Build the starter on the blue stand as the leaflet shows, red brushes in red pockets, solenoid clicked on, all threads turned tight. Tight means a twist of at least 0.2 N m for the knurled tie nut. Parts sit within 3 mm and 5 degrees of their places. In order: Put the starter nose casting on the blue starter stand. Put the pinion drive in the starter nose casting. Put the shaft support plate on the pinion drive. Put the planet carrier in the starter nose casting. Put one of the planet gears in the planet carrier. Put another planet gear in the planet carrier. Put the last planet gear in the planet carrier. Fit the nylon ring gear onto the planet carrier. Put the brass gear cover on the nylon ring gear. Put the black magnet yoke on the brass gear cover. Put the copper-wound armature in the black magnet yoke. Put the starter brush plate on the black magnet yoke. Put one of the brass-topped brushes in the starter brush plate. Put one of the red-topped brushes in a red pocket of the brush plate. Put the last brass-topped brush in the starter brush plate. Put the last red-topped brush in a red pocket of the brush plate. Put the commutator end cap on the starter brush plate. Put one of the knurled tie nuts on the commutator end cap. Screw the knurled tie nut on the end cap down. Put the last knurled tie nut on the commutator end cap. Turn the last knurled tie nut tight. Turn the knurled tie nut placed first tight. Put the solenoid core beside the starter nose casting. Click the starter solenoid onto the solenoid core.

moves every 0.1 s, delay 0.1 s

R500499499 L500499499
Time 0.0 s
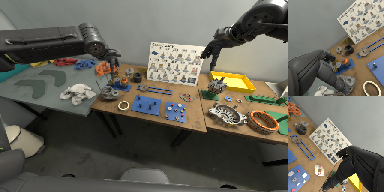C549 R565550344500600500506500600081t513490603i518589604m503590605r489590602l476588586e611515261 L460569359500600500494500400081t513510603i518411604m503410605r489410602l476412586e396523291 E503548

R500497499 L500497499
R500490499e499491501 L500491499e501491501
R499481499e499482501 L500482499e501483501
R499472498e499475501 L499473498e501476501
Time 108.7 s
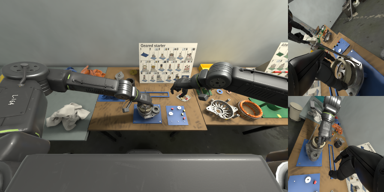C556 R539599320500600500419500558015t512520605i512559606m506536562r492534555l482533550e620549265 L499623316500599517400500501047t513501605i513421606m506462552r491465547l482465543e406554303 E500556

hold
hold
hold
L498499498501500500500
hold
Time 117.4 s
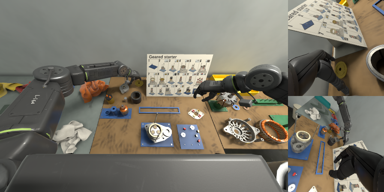C556 R563593309500600500414500552013t512521605i513558606m506536562r492534555l482533550e626547238 L483635376492599512413499451058t512510603i513416605m506463562r492466555l482467550e418561308 E500556

L512528528
L506523514
L502515505
L499508501
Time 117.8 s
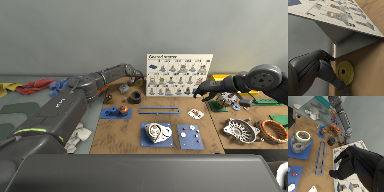C556 R563593309500600500414500552013t512521605i513558606m506536562r492534555l482533550e625547238 L487644385492599514412500452058t512510603i513415605m506463562r492466555l482467550e436573308 E500556

hold
hold
hold
hold
hold
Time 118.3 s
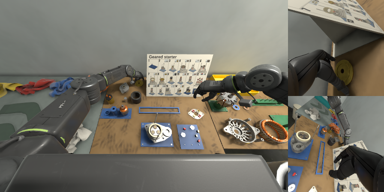C556 R563593309500600500414500552013t512521605i513558606m506536562r492534555l482533550e625547238 L487646386492598515412500452058t512510603i513415605m506463562r492466555l482467550e439575308 E500556

L499499498
R498499499
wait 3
L500504499
L501509498500499500500
L501512498
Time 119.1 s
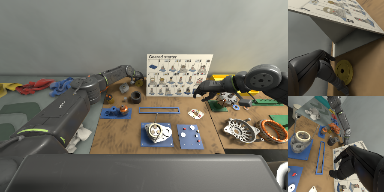C556 R562593309500600500414500552013t512521605i513558606m506536562r492534555l482533550e625547238 L487646386492598515412500452059t512510603i513415605m506463562r492466555l482467550e439575308 E500556

L500511498
L500507498
L499503498
hold
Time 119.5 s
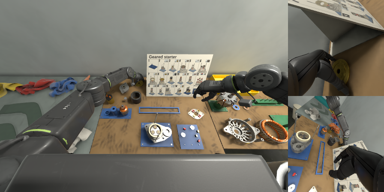C556 R562593309500600500414500552013t512521605i513558606m506536562r492534555l482533550e625547238 L488651386492599515413500451059t512510603i513414605m506463562r492466555l482467550e443578307 E500556

Li500497499
hold
Lt500496501i500503500
L499500499t500491502i500510501
L499500499500501500500t500490502i500509501
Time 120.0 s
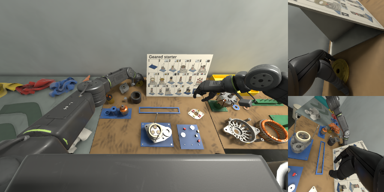C556 R562593309500600500414500552013t512521605i513558606m506536562r492534555l482533550e625547238 L488651386492598515413500451057t512509603i512415605m506463562r492466555l482467550e444578307 E500556

Lt500494502i500505501l500500499
Lt501495502i501505502m500500498r500500498l500500498
Lt501494502i501507502m500500497
Lt500493501i501508501r500500497l501500498
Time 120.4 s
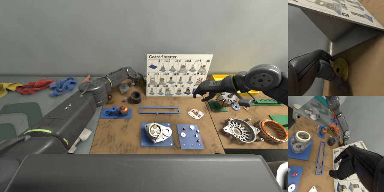C556 R562593310500600500414500552013t512521605i513558606m506536562r492534555l482533550e625547239 L488651386492598515412500452050t512503605i512418606m506463561r492466554l482467549e445578307 E500556

Lt501491501i501509501m500500497l501499498
Lt501490501i501509501r500500498
L498501498t501488501i501511501m500500497r500500498l500500498
L498499498t501487501i501512501r500500498l500500498
L498491498t502486501i501514501m500500497r500500498
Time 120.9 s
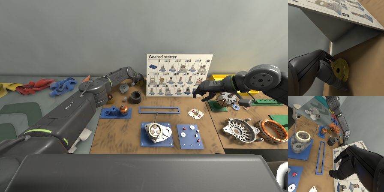C556 R562593310500600500414500552013t512521605i513558606m506536562r492534555l482533550e625547239 L488650386492598515412500452048t512502605i512420606m506463557r492466551l482466546e445578307 E500556

L498480496
L496468486500503500500t501486501i501514501m500500498r500499498l500499498e457473507
L493462471500507500500
L489463456499510500500
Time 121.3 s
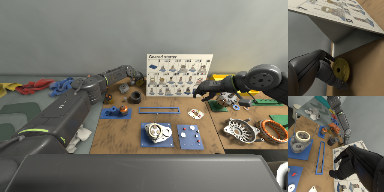C556 R562593309500600499414500552013t512521605i513558606m506536562r492534555l482533550e625547238 L488645385491598516412500453046t513501605i512421606m506463554r492466549l482466545e437574308 E500556

L487466447499512500500t499486501m500499499r500499499l500499499
L487468443499514500500
L487470442499515499500e451475484
L487470443498515499500e458477483
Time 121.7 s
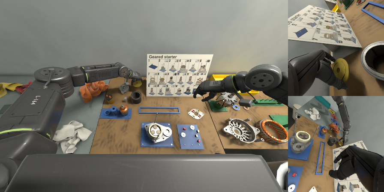C556 R562593309500600500414500552013t512521605i513558606m506536562r492534555l482533550e626547238 L484633369493598517406500465047t513500605i513421606m506462553r492465548l482465543e416561307 E500556

L487470443498515500500
L488469443498515500500
L488470443499515500500
L488471445499514500500
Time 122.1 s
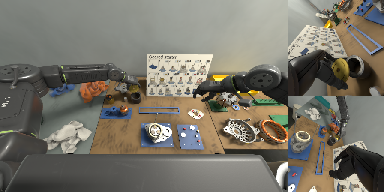C556 R562593309500600500414500552013t512521605i513558606m506536562r492534555l482533550e626547238 L480623349496598518402500482047t512501605i513421606m506462553r492465548l482465543e401553300 E500556

L488473449499513500500t501486501i500514501r500499499e472487477
L491478459499511500500e480490482
L493484470499508500500e486491487
L496491483499505500500
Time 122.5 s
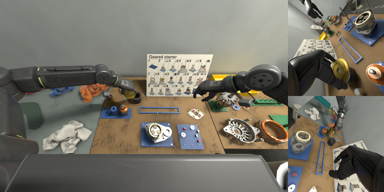C556 R563593310500600500414500552013t512521605i513558606m506536562r492534555l482533550e626547239 L476614332499598518400500498047t513501605i512421606m506462553r492464547l482465543e390549292 E500556

L498496492
hold
L500499499499500500500
hold
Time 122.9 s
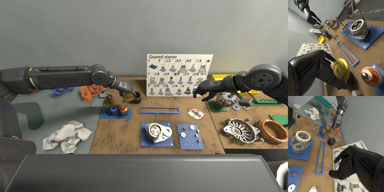C556 R563593310500600500414500552013t512521605i513558606m506536562r492534555l482533550e626547239 L475611328500598518400500502047t513501605i512421606m506462553r492464547l482465543e388547290 E500556

hold
B499500500
B492497500
B480493499
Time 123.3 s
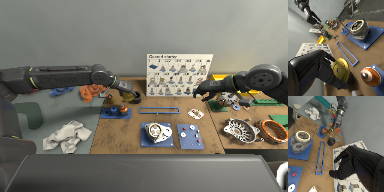C556 R563593310500600500414500552013t512521605i513558606m506536562r492534555l482533550e626547239 L475611328500599517400500502047t513501605i512421606m506462553r492464547l482465543e388547290 E500556

B467489499
B455485499
B447482499
L501498497 B444481498
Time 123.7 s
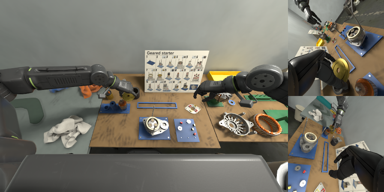C557 R563593308500600499414500552013t512521605i513558606m506536562r492534555l482533550e626546236 L475611327500599517400500502047t513501605i512421606m506462553r492464547l482465543e389547288 E500556

B446482498
B451484499
B460487499
B472491499
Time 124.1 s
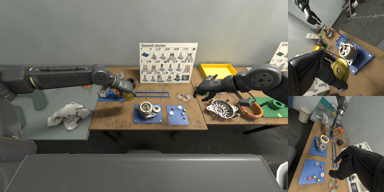C556 R562593310500600500414500552013t512521605i513558606m506536562r492534555l482533550e625547240 L475611328500599517400499502047t513501605i512421606m506462553r492464547l482465543e388547291 E500556

R498500501 B486495500
hold
hold
hold
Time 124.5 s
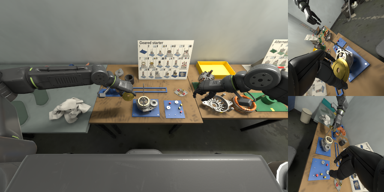C556 R562593310500600500414500552013t512521605i513558606m506536562r492534555l482533550e625547240 L475611328500598517400499502047t513501605i512421606m506462553r492464547l482465543e388547292 E500556

hold
hold
R500499497 L496491497
L489485500
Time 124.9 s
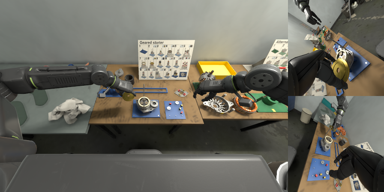C556 R563593309500600500414500552013t512521605i513558606m506536562r492534555l482533550e626547238 L475611328500599517400500502047t513501605i512421606m506462553r492464547l482465543e388547290 E500556

L474486503
L463492506
L472501519
L492508530
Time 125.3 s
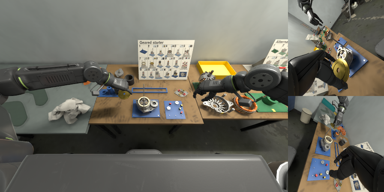C556 R562593310500600500414500552013t512521605i513558606m506536562r492534555l482533550e626547239 L467607329500599517400500502047t513501605i512421606m506462553r492464547l482465543e384546285 E500556

L518514527e522505526
L535516512e527503529
L542515486501499500500e522501522
L541512467e517498516
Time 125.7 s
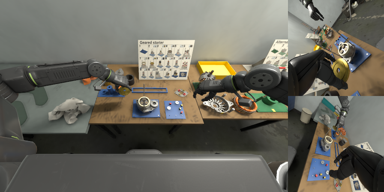C556 R563593310500600500414500552013t512521605i513558606m506536562r492534555l482533550e626547239 L470612337500599516400500502047t513501605i512421606m506462553r492464547l482465543e389548290 E500556

L544509464
L549506472
L550510485
L544515493
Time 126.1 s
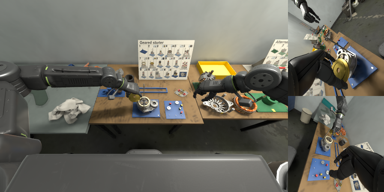C556 R563593310500600500414500552013t512521605i513558606m506536562r492534555l482533550e626547239 L486616328500598517400499501047t513501605i512421606m506462553r492464547l482465543e397548298 E500556

L528519497t499486501
L513517498
L502512498
L499507498
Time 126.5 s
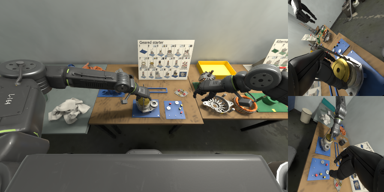C556 R562593309500600500414500552013t512521605i513558606m506536562r492534555l482533550e625547238 L497622325500599517400500501047t513501605i512421606m506462553r492464547l482465543e406553303 E500556

hold
L500501499
hold
hold
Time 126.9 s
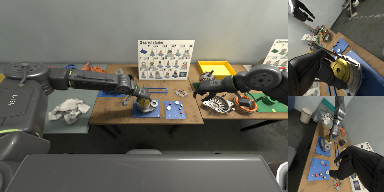C556 R562593310500600500414500552013t512521605i513558606m506536562r492534555l482533550e626547239 L497624326500598517400500501047t512501605i512421606m506462553r492464547l482465543e407554304 E500556

hold
L498499501
L497499502
L498499502500500499500
L498499501
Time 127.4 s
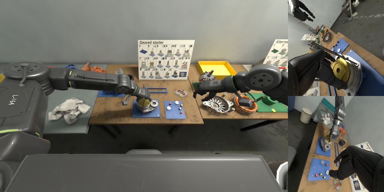C556 R562593310500600500414500552013t512521605i513558606m506536562r492534555l482533550e626547239 L497624326500598517400500501047t512501605i512421606m506462553r492464547l482465543e407554304 E500556

hold
hold
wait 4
L499501499
L499503499
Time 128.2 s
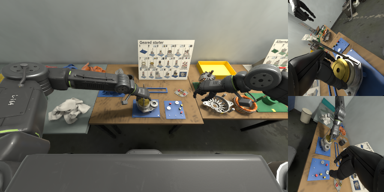C556 R562593310500600500414500552013t512521605i513558606m506536562r492534555l482533550e626547239 L497624327501599517400501501047t512501605i512421606m506462553r492464547l482465543e406554303 E500556

L499505499
L499505498
L500504498
hold
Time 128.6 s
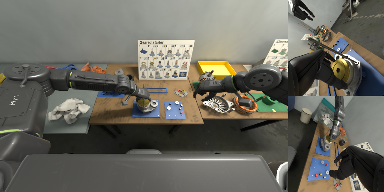C556 R562593310500600500414500552013t512521605i513558606m506536562r492534555l482533550e626547239 L497626327501599517400501501047t512501605i512421606m506462553r492464547l482465543e406555303 E500556

L499499499
Lt502486501
hold
hold
hold
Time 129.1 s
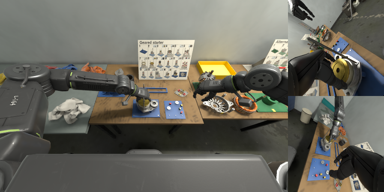C556 R562593310500600500414500552013t512521605i513558606m506536562r492534555l482533550e625547239 L497626327501599517400501501047t512501605i512421606m506462553r492464547l482465543e406555303 E500556

hold
R493499504t500501500i500499500 Lt501490501i501511501
R485500510500501500500 L499499499t500497500i500504500
R474501519500502500500 Lt500501500i500499500
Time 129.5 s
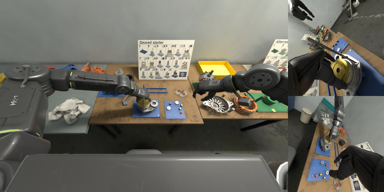C556 R561593311500600500414500552013t512521605i513557606m506536562r492534555l482533550e625547240 L497626327501598517400501501047t513501605i512421606m506462553r492464547l482465543e406555304 E500556

R466501525500503500500 Lt500501500i500499500
R459501530501504500500 Lt500501500i500498500
R456502532501504500500 Lt500502500i500498500
R457504531501504500500 L499498499t500505499i500494499m500500501r500501501l500501501
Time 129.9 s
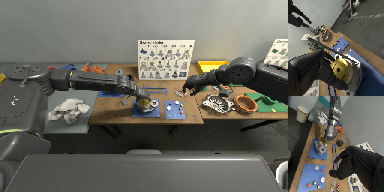C556 R550593320500600499416500555012t512522605i513557606m506536562r492534555l482533550e623548254 L497626327501599517400501501050t513503605i512418606m506462553r492464547l482465543e406555303 E500556

R461507528501504500500 L499496499t500506499m500501504
R473510519 L500487499t500505499i501495499m500502506r500502505l500502504
R484512510 L500476498m500501506r500501504l500501503
R494510503 L500459498t500502499m500500505l501501505
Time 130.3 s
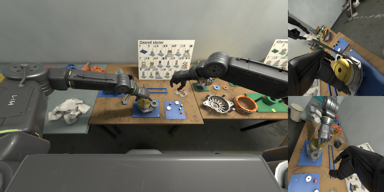C556 R538596329500600499419501558012t512522605i513557606m506536562r492534555l482533550e617550271 L497623327501599517400501501059t513509604i513413604m506464558r492466550l481466545e406554303 E500556

R498506500 L499447499r500500502
L496441507m500500502l501500503
L491444517499498500500r500500502e495472496
L484466532499494500500l500500501e495482496
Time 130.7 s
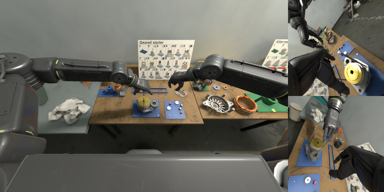C556 R537599330500600500419500558012t512522605i513557606m506536562r492534555l482533550e616551273 L496605328501598518400501501060t513510603i513413604m506464562r492466553l482467549e404546302 E500556

Re500496501 L478491545500490500500m500500501r500500502
L475513552500487500500
L473524554500486500500
L473530553500486500500r500500501
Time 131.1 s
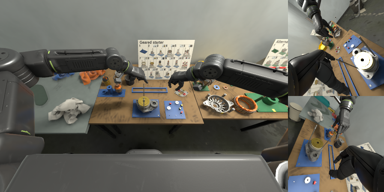C556 R537598330500600500419500558012t512522605i513557606m506536562r492534555l482533550e616550273 L489602344499599516401501489060t513510603i513413604m506464562r492466555l482467550e402543301 E500556

L474532552501486500500
L474533552501486501500
L474533553501485501500
L474533553501485501500e522521509
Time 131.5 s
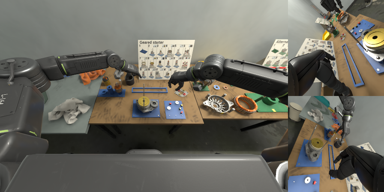C556 R537598330500600500419500558012t512522605i513557606m506536562r492534555l482533550e616550272 L480613363496599515404500472060t513510603i513413604m506464563r492466555l482467550e405550303 E500556

L474533552502485501500e526522510
L474533550502486501500e531525510
L477532546502487501500e536528510
L483528532501491501500e533525508
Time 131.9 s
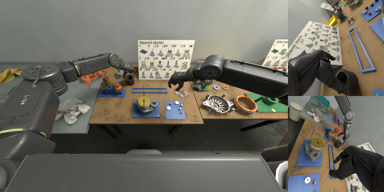C556 R537599330500600500419500558012t512522605i513557606m506536562r492534555l482533550e616550272 L471625382493599514410500456060t513510603i513413604m506464563r492466555l482467550e414559306 E500556

L490524518e526520504
L495517506
L498510501502499500500
hold
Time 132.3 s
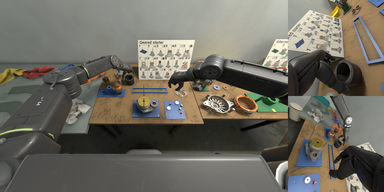C556 R537599330500600500419500558012t512522605i513557606m506536562r492534555l482533550e616550272 L468632389492599514413500451060t513510603i513413604m506464563r492466555l482467550e423566308 E500556

hold
L500500499
hold
hold
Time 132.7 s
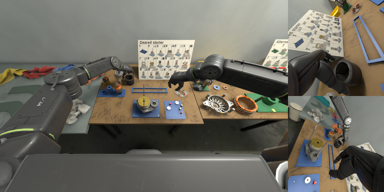C556 R537599330500600500419500558012t512522605i513557606m506536562r492534555l482533550e616550272 L468633389492599515413500451060t513510603i513413604m506464563r492466555l482467550e423566308 E500556

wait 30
Li502498499m499499511
Li505498500m498486531
Li506498500m499466540
Lm500455530
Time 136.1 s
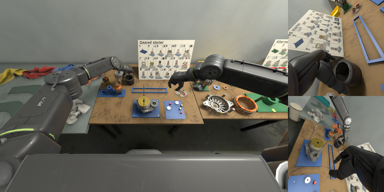C556 R537599330500600500419500558012t512522605i513557606m506536562r492534555l482533550e616550272 L468633389492599515413500451060t513510603i515413605m505463575r492466555l482467550e423567308 E500556

Lm501463513
Lm501476502
Lm501488500
hold
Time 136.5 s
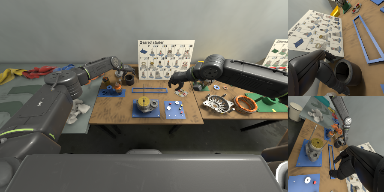C556 R537599330500600500419500558012t512522605i513557606m506536562r492534555l482533550e616550272 L468633389492599515413500451081t513510603i519411604m505417605r492466555l482467550e423567308 E500556

hold
L499500498
L500503498
L501508498500501501500
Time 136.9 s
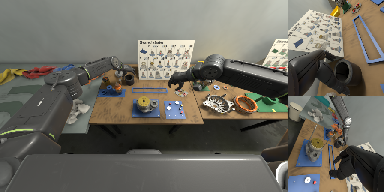C556 R537599330500600500419500558012t512522605i513557606m506536562r492534555l482533550e616550272 L468633389492599515413500451081t513510603i519411604m505411605r492466555l482467550e423567308 E500556

L502512498
L501513499
L500511499
hold
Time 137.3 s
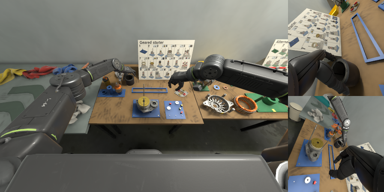C556 R537599330500600500419500558012t512522605i513557606m506536562r492534555l482533550e616550272 L468638389491598515413500451081t513510603i519411604m505411605r492466555l482467550e425569307 E500556

L499502498
hold
hold
Lt500495502i501501501m500501500
L500500499t500487502i500507501m500507500
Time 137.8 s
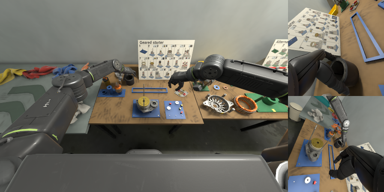C556 R537599330500600500419500558012t512522605i513557606m506536562r492534555l482533550e616550272 L468639389491598515413500451081t513510603i519411604m505411605r492466555l482467550e427570307 E500556

L500500499500499500500t500484501i500512501m500512500
Lt500493501i500510500m500511500
Lt500500501i500497499
Lt500487502i500499501m500503500r500500499l500500499
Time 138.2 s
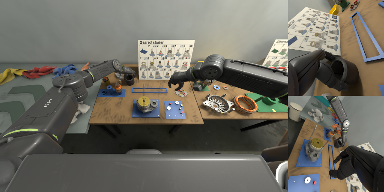C556 R537599330500600500419500558012t512522605i513557606m506536562r492534555l482533550e616550272 L468639389491598515413500451072t513504604i520420605m505420605r492466555l482467550e427570307 E500556

Lt501472501i499505502m500508500r500500497l500500498
Lt502461498i499515503m500512499
L500498498t501466498m500515499l501500498
Li499516503m500517499r500500498l501499498
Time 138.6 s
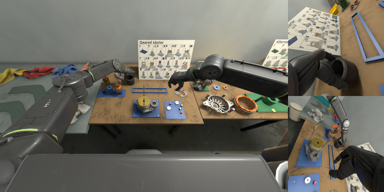C556 R537599330500600500419500558012t512522605i513557606m506536562r492534555l482533550e616550272 L468639389491598515413500451071t513500605i520415606m505418605r492466553l482467548e427570308 E500556

R500500499 L500497498r500500498
L500494498m500516499r500500498l500500498
L500487498500500500500
L500477495500501500500r500500498l500500498
